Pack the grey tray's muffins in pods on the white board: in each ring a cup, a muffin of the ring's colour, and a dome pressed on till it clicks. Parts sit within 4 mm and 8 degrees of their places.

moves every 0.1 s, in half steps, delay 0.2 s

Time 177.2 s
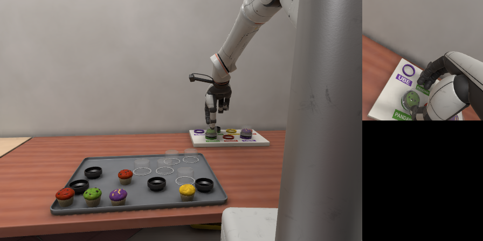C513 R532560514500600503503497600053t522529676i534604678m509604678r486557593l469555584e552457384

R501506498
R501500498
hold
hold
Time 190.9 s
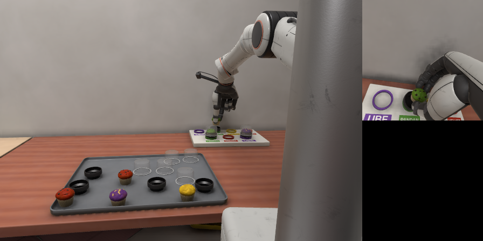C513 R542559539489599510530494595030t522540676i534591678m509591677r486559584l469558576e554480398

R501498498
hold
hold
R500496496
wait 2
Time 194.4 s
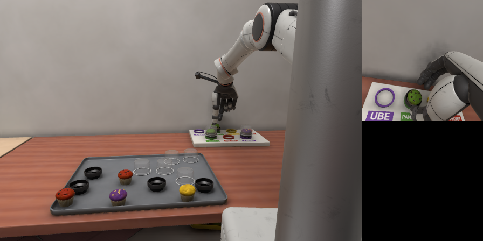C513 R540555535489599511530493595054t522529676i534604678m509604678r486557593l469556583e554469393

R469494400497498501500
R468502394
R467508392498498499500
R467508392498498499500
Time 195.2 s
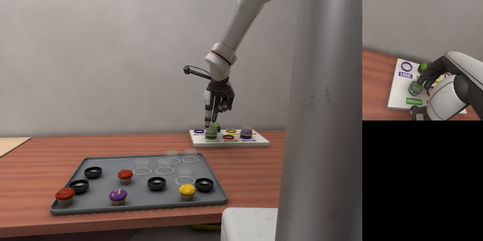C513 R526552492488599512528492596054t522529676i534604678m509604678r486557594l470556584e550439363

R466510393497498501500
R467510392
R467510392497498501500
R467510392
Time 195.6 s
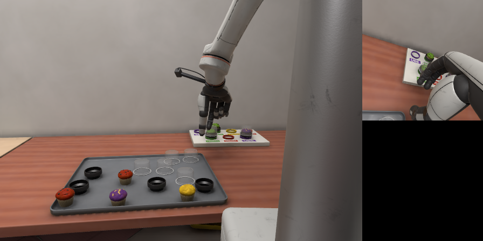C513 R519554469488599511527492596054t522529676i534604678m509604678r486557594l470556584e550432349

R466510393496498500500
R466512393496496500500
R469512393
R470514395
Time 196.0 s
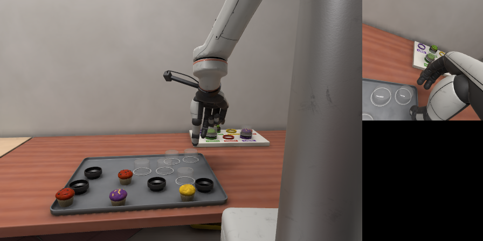C513 R510556443488599511525492596054t522529676i534604678m509604678r486557594l470556584e552427335

R468520402497498501500
R472526415
R483526443
R492524470496498500500
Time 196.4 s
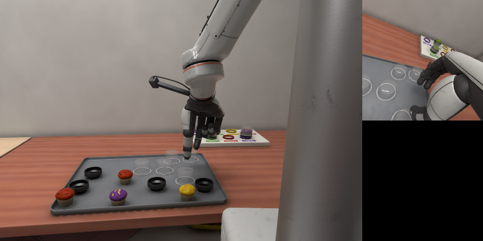C513 R504559423488599511525492597054t522529676i534604678m509604678r486557594l470556584e554426327

R497516489
hold
hold
hold
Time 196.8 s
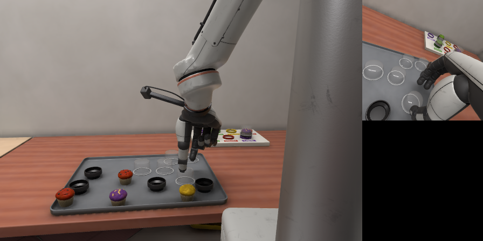C513 R502564417488599510524494597054t522529676i534604678m509604678r486557594l470556584e553426327

R503498499
hold
hold
R502500501
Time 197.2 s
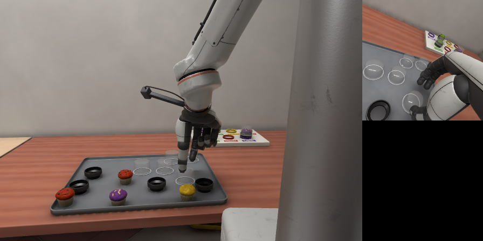C513 R502564417488599509524494597054t522529676i534604678m509604678r486557594l470556584e553426327

hold
hold
hold
R504508498
R504518498
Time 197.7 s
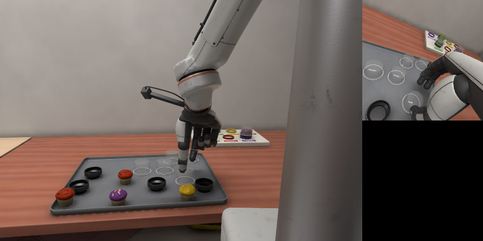C513 R502564418488599509524494597054t522529676i534604678m509604678r486557594l470556584e553426327

R501528498
R500532500
R501528498
R503518499502500501500
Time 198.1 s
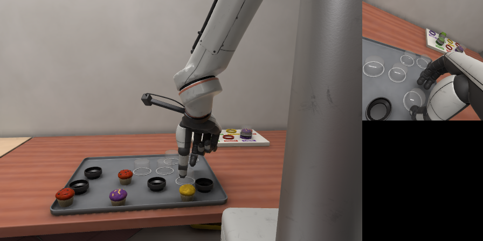C513 R502570418488599509524494597054t522529676i534604678m509604678r486557594l470556584e549427331

R503506499
hold
hold
Rt500504500i500495500m500495500
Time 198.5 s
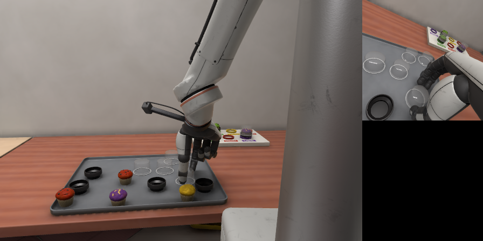C513 R502572418488599510524494597054t522529676i534604678m509604678r486557594l470556584e547428333

hold
Rt499504500i500495500m500495500
Rt499499500i499500500m500495500
Rm500495500
Rm500499500
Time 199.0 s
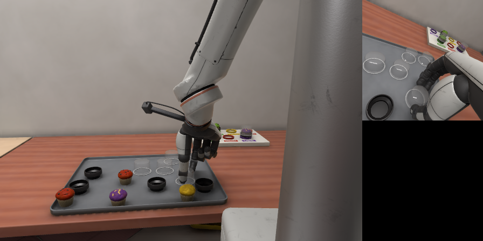C513 R502572418488599510524494597046t521532677i534600678m509599678r486557594l470556584e547428333

Rt501505499i500497499r500500499
Rt501509499i500496499m500500499r500500496l500500496
R501492498t501508499m500498499l501500496
R501478498t500506500r500500496
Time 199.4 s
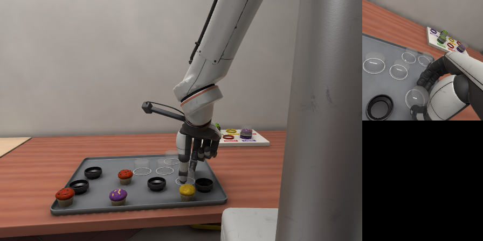C513 R502572418488599510524494597045t521532676i533599678m509598678r486557593l470556584e547428333

R502454501m500497499r500500496l501501496
R502428504i500496500r500500496
R510420522m500496499r500501496l500501497
R521432555t501506499i500496500r500501496l500501497
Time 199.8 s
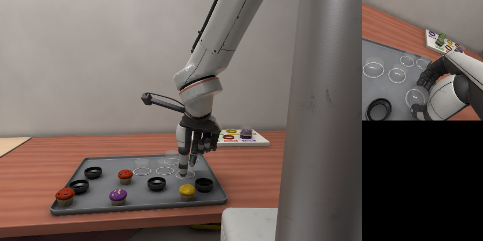C513 R502562418488599510524493597043t521533677i533599678m509597678r486557587l470556578e554426326

R529454580498502499500
R532472594
R534484599t501507499r499502498l500501498
R535492601502502501500
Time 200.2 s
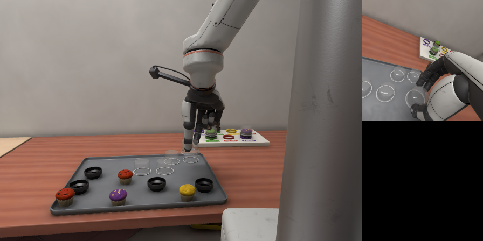C513 R507551434488599509524494597042t521534677i533598678m509596677r486558583l470557575e556425327

R535496598
R535496598503504499500
R534496599
R535496601
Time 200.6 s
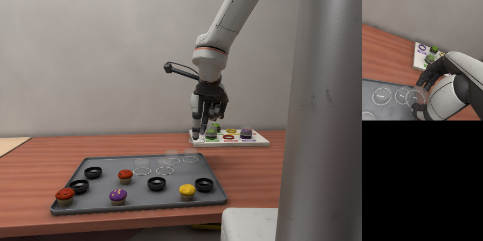C513 R515550459488599508526495597041t522535677i533598678m509596677r486559582l469558574e552429340

R535496601503502499500i500495499m500497500r500501499
R535496601503504499500
R535496601
R536496599
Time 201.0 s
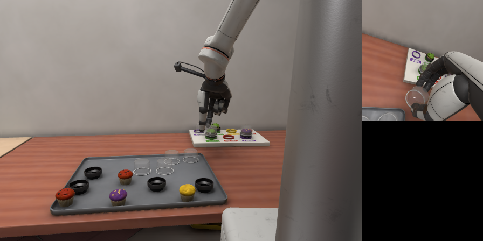C513 R522550478488599508527495596040t522535677i534597678m509595678r486560581l469558574e551434355

R535496601504502500500
R534496599
R535496601503504499500
R535496598t500507499m500497500
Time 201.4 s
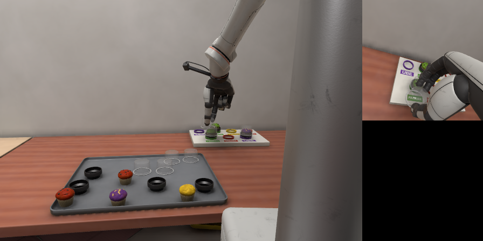C513 R529550500488599509527495596039t522535677i534596678m509595678r486560581l469558574e551444370

R534498599
R535500601504502500500
R532504594504504500500
R529510583
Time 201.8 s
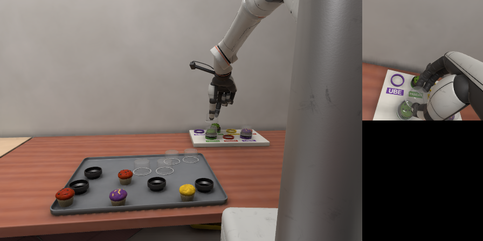C513 R536549523488599509529495596038t521536677i534596678m509594679r486560581l469558574e553458385

R523514567
R517520545
R510520527
R504512509
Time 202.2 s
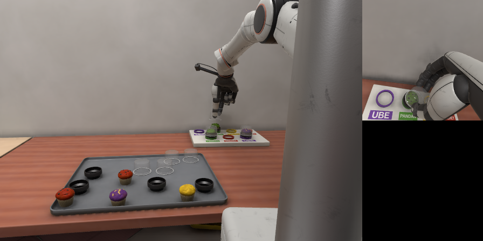C513 R541552538489599509530494595038t521536677i534596678m509594679r486560581l469558574e554476396

hold
hold
hold
hold
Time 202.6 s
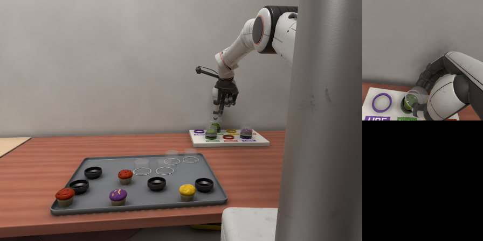C513 R542554539489599510530493595038t521536677i534596678m509594679r486560581l469558574e554478397

hold
R499498497
hold
hold
R501496498
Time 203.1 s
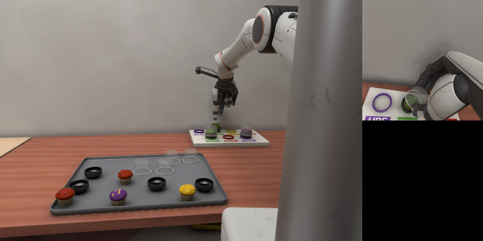C513 R541554539489599511530493595038t521536677i534596678m509594679r486560581l469558574e554478397

hold
Rt502506499m500497499
R501508498
R503522499
R503532499
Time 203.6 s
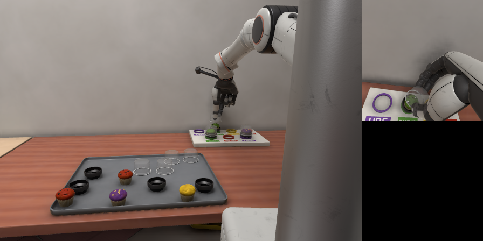C513 R541554539489599511530493595038t522536677i534596678m509594678r486560581l469558574e554478397

R502530497
R502522497
R501518498
R501512498
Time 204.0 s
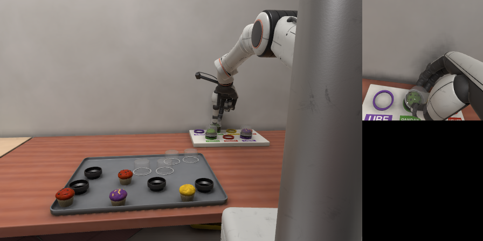C513 R541561539489599510530493595040t523535677i534597678m509594679r486560581l469558574e554480398

hold
hold
Rt499508498m500497498
Rt500504499i499498499m500499499
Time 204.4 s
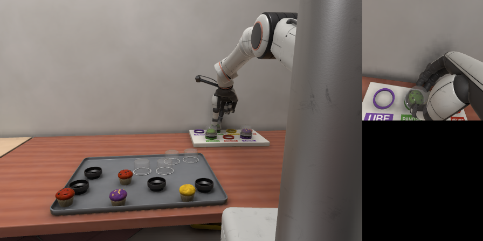C513 R541563540489599511530493595043t522532677i534598678m509595678r486560581l469558574e554481399

Rt500501500i500499500m500500501
Rt501500500i500501500m500501501
Rt500499500i500501500m500501500
Rt500499500i500502500m500502499
Rt500497500i500504500m500504500
Rt500496500i500506500m500509500r500498505l500500504
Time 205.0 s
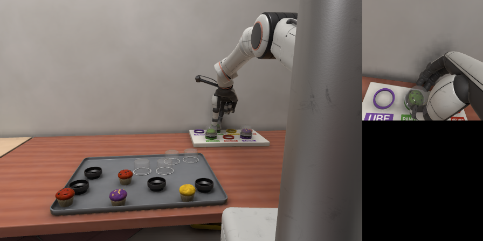C513 R541563540489599511530493595047t522530677i534600678m509597679r486560581l469558574e554481399

Rt499498500i499503500m500506500r500499505l500499505
Rt499500500m500503499r500499505l500499504
Rt499502500r500500503l501497505
R502486497i500499500r500500503l501498505
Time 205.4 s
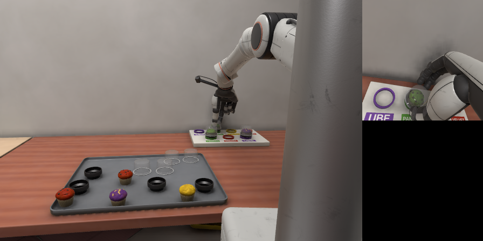C513 R541563540489599511530493595056t522527677i534605678m509605678r486559586l469558578e554481399

R499470497r500500503l501498504
R499458497r500500503l501500503
R499458497r500500503l501500502
R501472498r500500503
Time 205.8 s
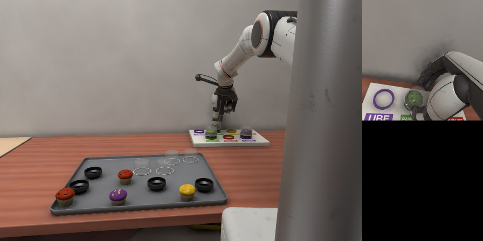C513 R541559540489599511530493595053t521529677i534604678m509604678r486558590l469555583e554479398

R501488498r500499502
hold
Rr500499501
Rt500503499i500499500m500499500
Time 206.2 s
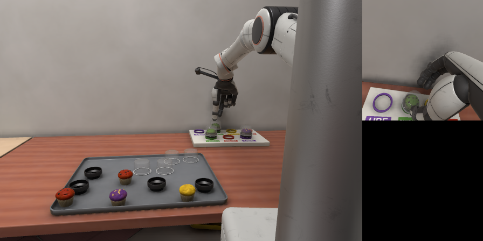C513 R541555539489599511530493595053t521529677i534604678m509604678r486558593l470555584e554478398

Rt500508499i500493500m500493500
R502498497500502500500t500513500i500488500m500488500
R501498498t500511500i500487500m500488500
R500498500500504500500t500510500i500487500m500488500
R501498498499506497500t500511500i500488500m500488500
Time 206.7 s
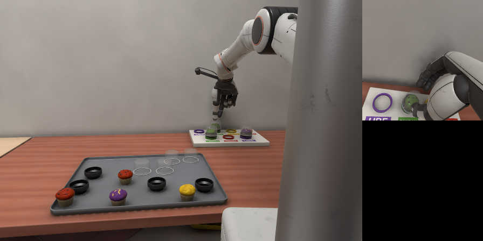C513 R541555540489599511531493595029t521542677i534591678m509592678r486557593l470555584e554479398

R499498497499506497500t500509500i500494500m500495500
R498496499502506497500t500503500i500496500m500495500
R500496500502506497500i500498500m500499500
R500496500499506497500t500504499i499496499m499496499r500500499l500500499
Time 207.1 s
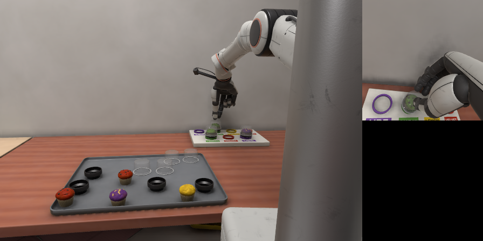C513 R541555540491599511536492593011t522550677i534582678m509583678r486557593l470555584e552479398

R500498500499508497500t500502500i500499500m500499500r500500501l500500501
R498500499499508497500t500504499i500498499m500497499r500500499l500500499
R499498497502506497500t500499500i500501500m500500501r500500501l500500501
R501496498502506497500i500501500
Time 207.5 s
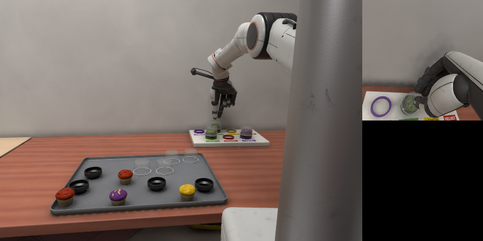C513 R541555540493599511540492591007t522552676i534580678m509581678r486557594l470555584e551482399

R501496498t500499501
R501500498498502499500l501500500
R501500498498502499500m500500499
R499500497
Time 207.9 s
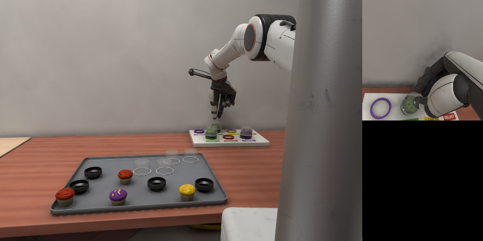C513 R541555540495599512543491590008t522552677i534581678m509581678r486557594l469555585e550483399

R500502496
R502502497
R501504498
R501506498
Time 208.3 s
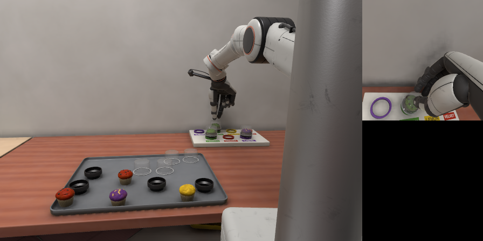C513 R541555540496599511543491590008t522552677i534581678m509581677r486557594l470555585e550483399

R502508497
R502510497
R503516495
R503524495t499499500
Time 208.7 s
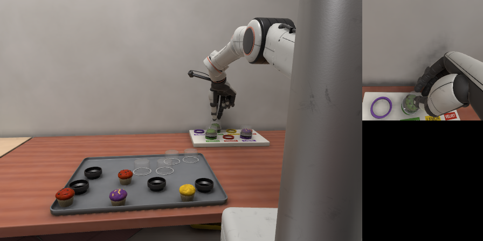C513 R540556540496599512543491590007t522553677i534581678m509581677r486557594l470555585e550484399

R503530495
R503534495
R503538495t499497500
R503538495t499496501
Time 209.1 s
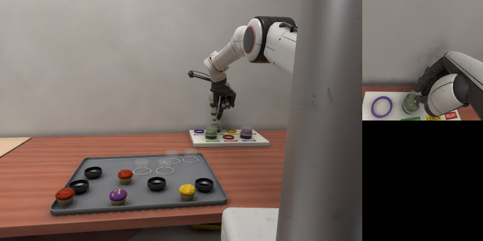C513 R540557540495599512543491590006t522554676i534581678m509581677r486557594l470555585e550483399

hold
Ri500499500
Rt500501500i500498499m500499500r500500498l500501498
Rt500504499i499496499m500497499r500500497l501500497
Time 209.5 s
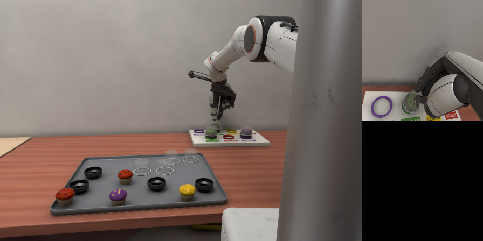C513 R540557540495599512543491590005t522555675i534581678m509582677r486557594l470555585e550483399

R503520499t500499500i500501500m500501500
R502496501t499487501i500513501m500510500r500500499l501500500
R502484504t499476502i501522501m500514500r500500502l500500502
R502480501t499475502i500522501m500520501r500500503
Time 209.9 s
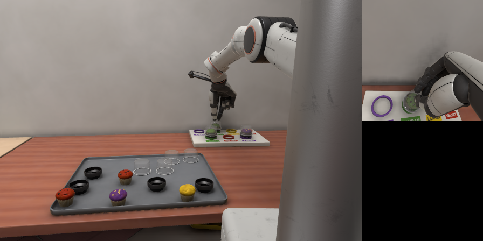C513 R541557540495599511543492590008t522554675i533582678m509583677r486557591l470555582e550484399

R502484497503500499500i500514500l500500502
Rt500494500
R502498497500498500500
R502500497499496502500
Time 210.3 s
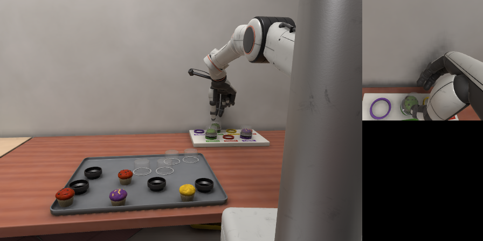C513 R541554540496599512543491590052t521530677i534604678m509603678r486557594l470555585e550483399

R502498497501496503500
R502496497501494503500
R504496498501494503500
R505498496501494503500
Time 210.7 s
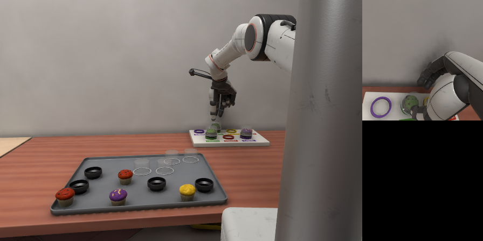C513 R540554540494599512540492591052t521530677i534604678m509603678r486557594l470555585e551482398

R503498495500492504500
R503498495500492504500
R505498496501494503500
R502498497501494503500
